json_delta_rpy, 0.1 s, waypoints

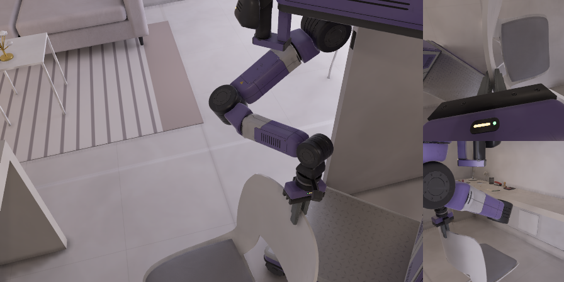R 191 432 818, 3 18 -98, 64 75 16, 9. Camera 1 1107 1823, 41 -59 -70, -85 -52 -7

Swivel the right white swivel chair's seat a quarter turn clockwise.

{"arm": {"position": {"x": -35.0, "y": 30.2, "z": -3.7}, "rotation": {"roll": 3.2, "pitch": 3.2, "yaw": -8.1}, "grip": 0.00}}
